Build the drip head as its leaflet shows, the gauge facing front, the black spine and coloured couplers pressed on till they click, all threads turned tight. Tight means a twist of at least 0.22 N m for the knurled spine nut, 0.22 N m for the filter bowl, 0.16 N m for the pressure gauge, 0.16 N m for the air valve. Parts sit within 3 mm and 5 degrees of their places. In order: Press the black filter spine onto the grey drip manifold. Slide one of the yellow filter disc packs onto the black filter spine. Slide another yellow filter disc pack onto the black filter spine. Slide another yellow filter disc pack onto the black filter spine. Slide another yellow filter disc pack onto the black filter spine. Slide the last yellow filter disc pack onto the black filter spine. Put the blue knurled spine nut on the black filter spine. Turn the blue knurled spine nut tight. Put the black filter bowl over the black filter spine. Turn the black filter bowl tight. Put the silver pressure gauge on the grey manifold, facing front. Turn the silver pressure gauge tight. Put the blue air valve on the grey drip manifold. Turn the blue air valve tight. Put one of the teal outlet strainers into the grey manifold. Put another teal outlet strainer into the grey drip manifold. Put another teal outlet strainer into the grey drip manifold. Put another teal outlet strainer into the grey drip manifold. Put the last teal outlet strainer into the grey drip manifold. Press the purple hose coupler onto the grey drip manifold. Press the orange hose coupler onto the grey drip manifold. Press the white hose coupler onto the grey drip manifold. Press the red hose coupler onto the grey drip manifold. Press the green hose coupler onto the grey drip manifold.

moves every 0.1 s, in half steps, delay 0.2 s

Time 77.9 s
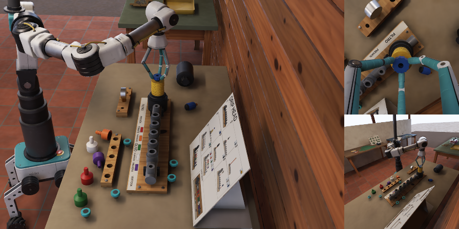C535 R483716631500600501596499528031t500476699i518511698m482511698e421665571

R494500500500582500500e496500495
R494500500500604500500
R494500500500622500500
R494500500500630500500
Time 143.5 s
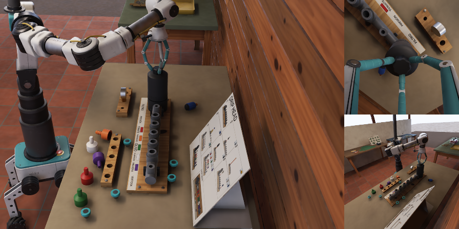C535 R483707631500600500492500600038t500475698i522513698m479513698e421660572

R496496502500594500500
R496496502500558500500
hold
hold
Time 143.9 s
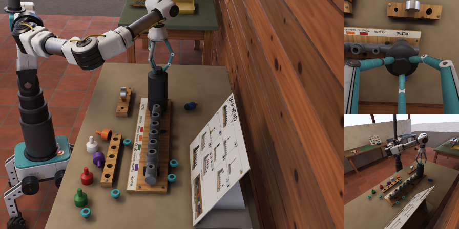C535 R483707631500600500560500580038t500475698i522513698m479513698e421660572

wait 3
Rt500521494m527480489
hold
hold
Rt500511497i485491495m514490495
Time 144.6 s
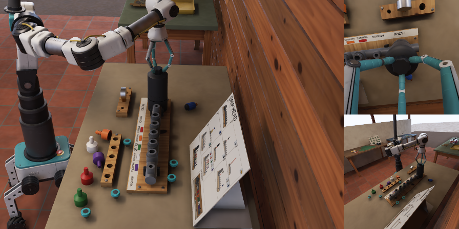C535 R483707631500600500563500578038t500475698i522513698m479513698e421660572

R496496502498496501500t500501500i500500501m501500500
R496496502500484500500t500499500i501500500m499501500
R496496502500470500500t500498500i501501500m499501500
R496496502500446500500t500498500i502500500m499501500
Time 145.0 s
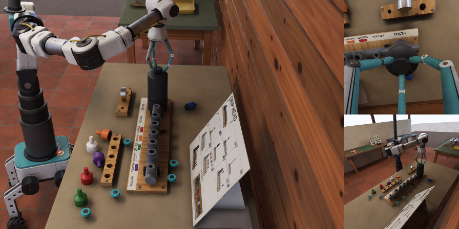C535 R482707631500600500560500580041t500473698i523514699m477514699e421660572

R496496502499422498500i501500500
R497498503499398498500e500496500
R496498502500382500500i502501500m499501500
R498496501500372500500t500499500m498501500
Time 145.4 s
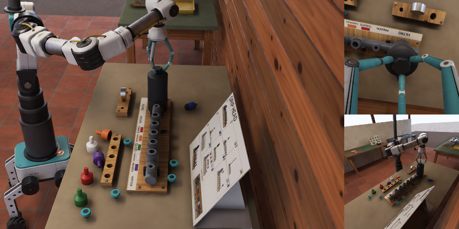C535 R482707631500600500511500599044t500472698i524514699m476515699e421660572

R498498501500370500500i502501500
R498498501500368500500t500498501
R496496502499368498500t500498501m499500500
R496496502499368498500
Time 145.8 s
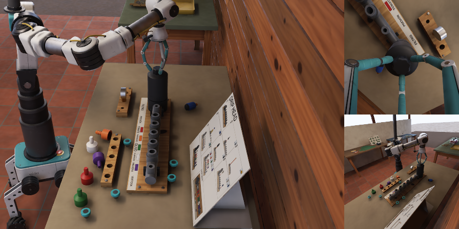C535 R482707631500600500444500583048t500470698i526515699m474516699e421660572

R496496502500368500500i501501500e500498500
R496496502500368500500
R497496503500368500500
R496498502500368500500t500499500
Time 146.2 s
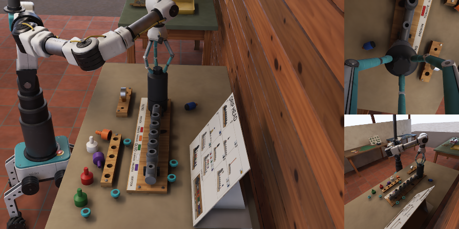C535 R482707631500600500401500515050t500469699i527516699m473516699e421660572

R498498501500368500500
R498498501500368500500
R496496502502368499500
R496496502500368500500e497498497
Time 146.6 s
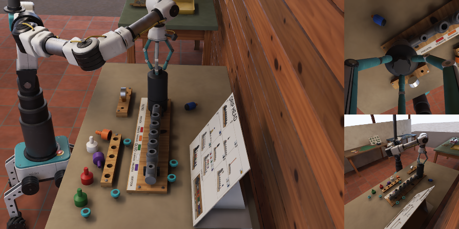C535 R482707631500600500429500430051t500468699i527516699m473516699e422661572

R496496502500368500500
R496496502500368500500
R496498502500368500500
R498498501502368499500
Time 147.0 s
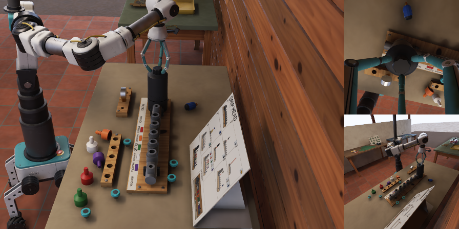C535 R482707631499600500493500400051t500468699i527516699m473516699e422660572

R498498501502370499500
R498498501500388500500
R496498502500412500500
R497496503500446500500
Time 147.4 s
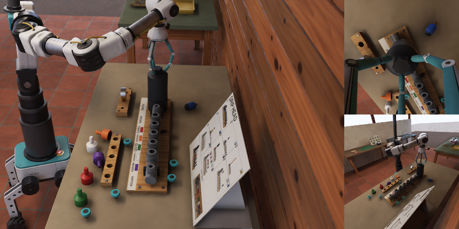C535 R482707631500600500566500425051t500468699i527516699m473516699e422661572

hold
hold
hold
hold
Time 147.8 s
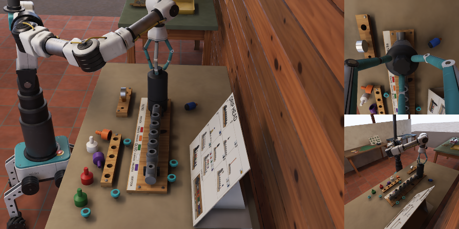C535 R482707631500600500582500443051t500468699i527516699m473516699e422662572

hold
Rt500502500i499499500m501499500
R498498501500502500500t500504500i497498500m503498500
R498498501500508500500t500504500
R496498502499514498500t500504500i497498500m503498500
R496498502499530498500t500504500i497498500m503498500e496496495
R496496502500550500500t500499500i500500501m499500500
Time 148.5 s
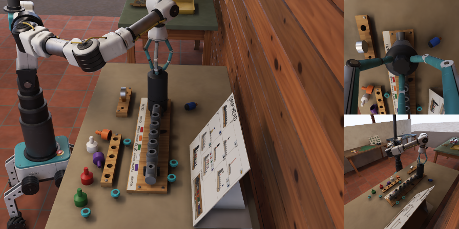C535 R482707631500600500579500439043t500472699i525514699m476514699e422662572

R498498501500582500500t500508498i489494497m511493497
R499498503500610500500t500518494i477488492m522487492
R497498503500626500500t500525492i469483488m530481488
R496498502500630500500i471485489
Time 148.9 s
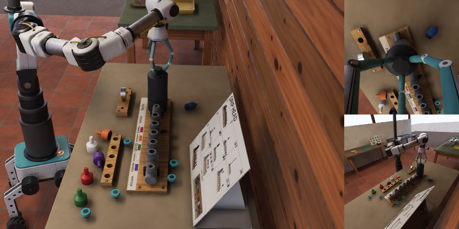C535 R483707631500600500545500411039t500474699i523512699m478514699e422661572

R496496502500632500500t500522493i470485489e500496500
R496496502500632500500m528480488
R496496502500632500500
R496498502500632500500
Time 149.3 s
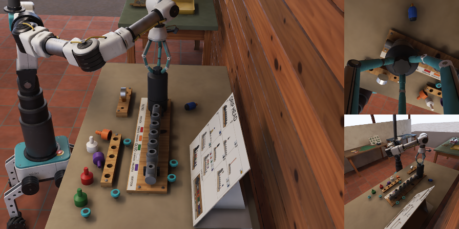C535 R483707631500600500466500406038t500475698i522512699m479514699e421661572

R496498502500632500500
R496496502500634500500e500494500
R496496502500634500500
R496496502500630500500
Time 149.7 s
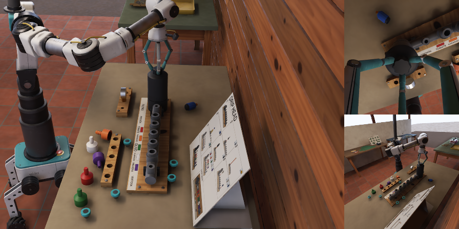C535 R483707631500600500408500462038t500475698i522512699m479514699e421661572

R496498502500620500500i470486489m528479488
R496498502500606500500
R496496502500586500500
R496496502500568500500
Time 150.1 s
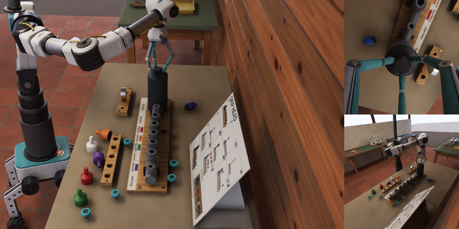C535 R483707631500600501409500542038t500475698i522512699m478513699e421660572

R499496503500560500500
R499496503500556500500
R496496502500556500500
R496496502500556500500
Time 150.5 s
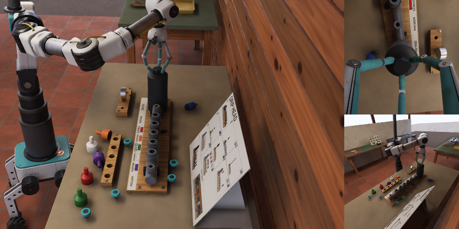C535 R483707631500600501428500570038t500475698i522512699m478513699e421661572

R496496502500556500500e497492497
R498496501498556501500
R496496502500556500500i470488489m528479488
R496496502500556500500
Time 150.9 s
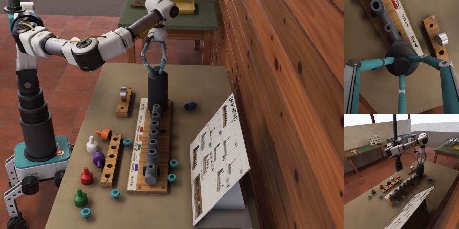C535 R483708631500600500460500592038t500475698i523511699m479514699e421660572

R496496502500556500500i467490488m525477488
R496496502500554500500
R496496502500544500500
R496496502500532500500i466492488m524475488
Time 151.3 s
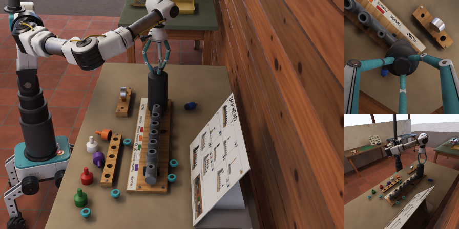C535 R483708631500600500489500599038t500475698i524510699m480515698e421660572

R494496502498524501500
R494496502498522501500i464495488m521473488
R494496500500522500500i463497488m520471488
R494496500500522500500
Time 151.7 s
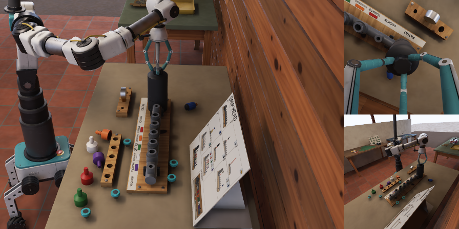C535 R483708631500600500505500600038t500475698i526508699m483516698e421659572

R496496502500494500500i461499488m519468488
Ri462501489m519466488
hold
hold
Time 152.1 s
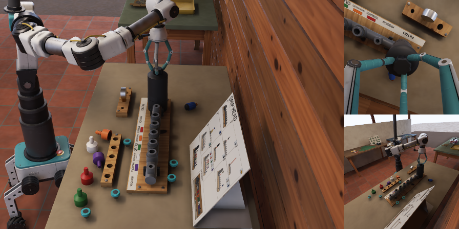C535 R482708631500600500505500600038t500475698i524508698m481517698e421660572

Ri464501489m520466487
Rt500511497i484496496m513487495
R501496502499504498500t500501500i500499500m501500500
R501484502t500499500i501501500m499500500
R499460503t500498500i500502500m498500500
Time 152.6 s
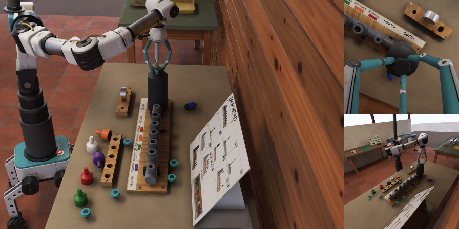C535 R483708631500600500505500600039t500475698i525508699m481518699e421660572

R493446503500488500500t500498500i499502500m497500500
R485452506500464500500t500498500i500501499m497501500
R478470505500436500500t500497500i502503500m496500500
R473482507500412500500t500497500i502504500m496499500
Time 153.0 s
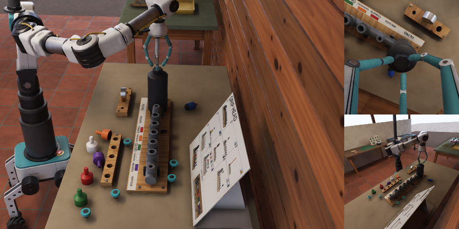C535 R482700632500600500492500600045t500472698i526510699m477518699e422657573

R468490506500398500500t500497501i501504501
R466494507500390500500i500503501m498499501e490502487
R464498508500388500500
R465500510500388500500i500501500
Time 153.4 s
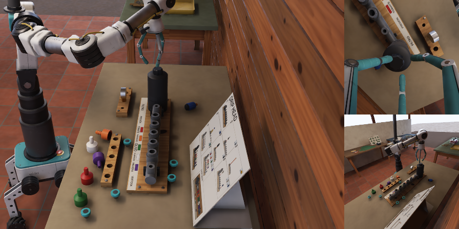C535 R477699632500600500442500581051t500468699i528515700m473517699e420658571

R465504510500388500500
R466506507500388500500
R466504507500386500500
R464504508500386500500e491504489
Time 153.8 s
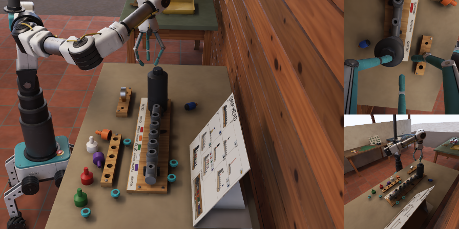C535 R472700634500600500403500524051t500468699i528516700m473517700e419659569

R465504510500388500500
R464504508500388500500
R466504507500388500500
R466506507500388500500
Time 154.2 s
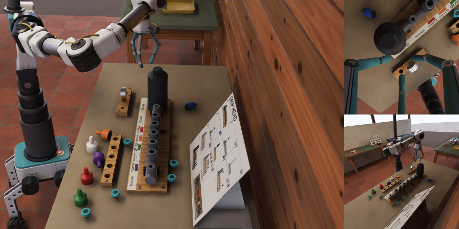C535 R466701635500600500411500455051t500468699i528516700m473517700e417660568

R467504509501388502500
R465504510501388502500
R465504510500386500500e492506490
R466504507500386500500e488506486
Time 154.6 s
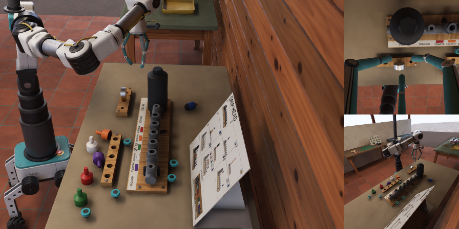C535 R459702637499600500469500405051t500468699i528516700m473517700e417662566

R464506508500388500500e488504487
R464508508500388500500
R467512509500388500500
R467518509501388502500
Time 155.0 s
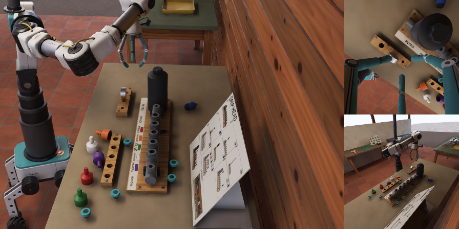C535 R454704638500600500538500408051t500468699i528516700m473517700e415662565

R467528509501388502500
R466540507500388500500
R466560507500392500500e480522478
R468586506500402500500e478528477
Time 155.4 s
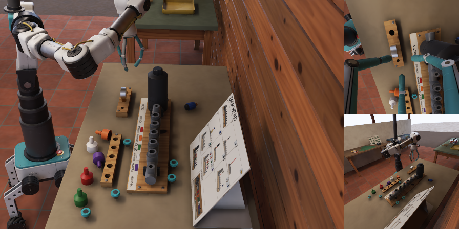C535 R448710639500600499589500454051t500468699i528516700m473517700e414665563

R474600506501424502500e478528479
R484594504500454500500
R493568503500478500500
R496536502
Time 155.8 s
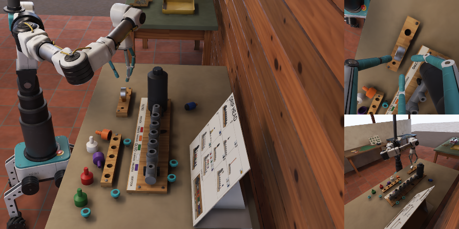C535 R445725640500600499600500494051t500468699i528516700m473517700e411670560

hold
hold
hold
hold
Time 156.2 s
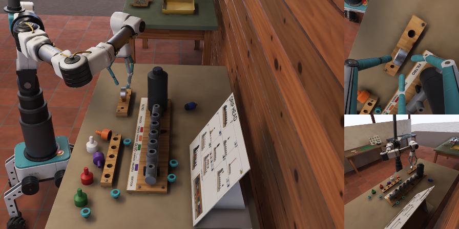C535 R444730640500600499600500497051t500468699i528516700m473517700e411671560

hold
hold
R499498503
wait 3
R496518502
R494536502
R494546502
R496542502502502499500
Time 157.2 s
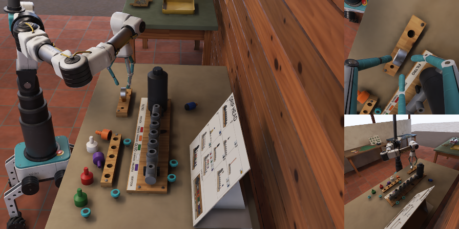C535 R444733640500600499600500497051t500468699i528516700m473517700e410672560

R496528502
hold
hold
hold
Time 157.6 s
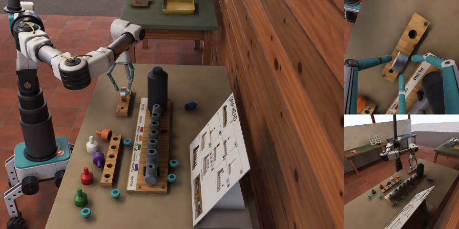C535 R444739640500600500600500496051t500468699i528516700m473517700e410674559

Rt500502500i497499500m503498500
R498496501500502500500t500508500i492496500m507495500
Rt500512500i489494500m511493500
R498498501500504500500t500512500i490494500m510494500
Rt500503499i495497498m506496498
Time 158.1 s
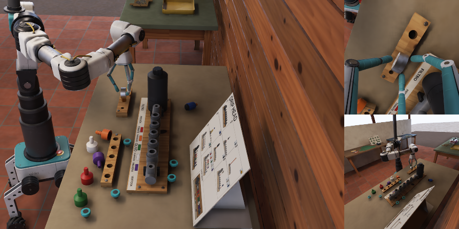C535 R444739640500600500600500495036t500476699i521512700m479512700e410674559

R497498503500504500500t500511496i486491494m515490494
Rt500520492i476485489m525484488
R499496503500504500500t500525491i475484489m525483488
R498496501t500528490i482484492m518483491
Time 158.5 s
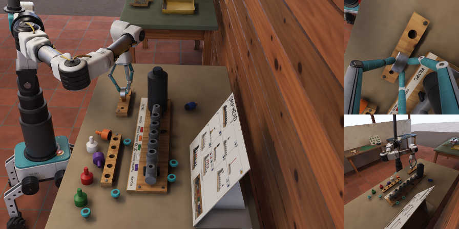C535 R444740640500600500600500493022t500479699i512509697m488509698e410674559

R498492501500504500500t500525491i482484490m518483490
R496468502
R498434501499500498500i482483490
R500394500
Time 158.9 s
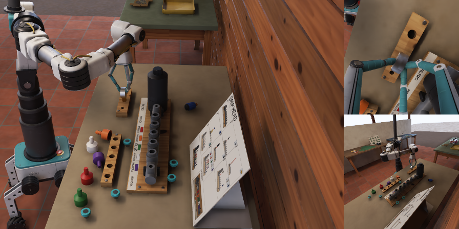C535 R444738640499600500600501491014t500480698i505509696m496509696e410673559

R505366496e507462508
R516352485498498501500
R530352473498496501500
R552368453
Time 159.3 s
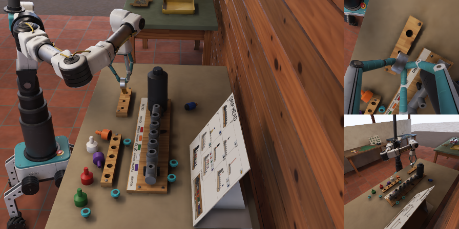C535 R445720639500600500600500492014t500480698i505509696m496509696e411667561

R574390438
R592426419500498500500e495474498
R605462408e491482493
R610500404499496498500e490492491
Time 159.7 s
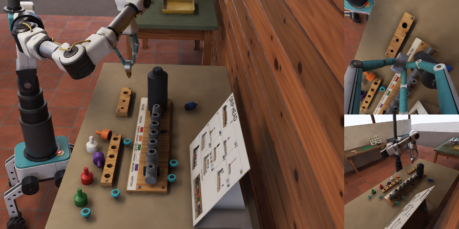C535 R458696628499600500600501494014t500480698i505509696m496509696e413662562

R609532406
R592572419i483482490m517482490
R569598437497498497500
R540604460
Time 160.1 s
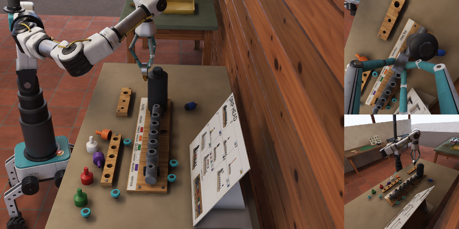C535 R478700612499600501600501495014t500480698i505509696m496509696e412662562

R518588482499496498500
R505554496499498498500
R498524501
hold
